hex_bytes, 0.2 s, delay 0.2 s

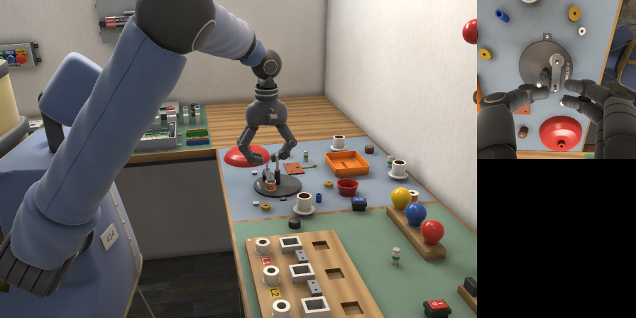R 55 499 1120, -2 100 -1, -99 -2 -12, 20, tips 0 -22 158, 15 21 160, -15 21 160. Base. Camera 571, -2 40 92, 100 4 0

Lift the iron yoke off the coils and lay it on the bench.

7F97F78C7800800800DE1800800800800800800800800800800800800
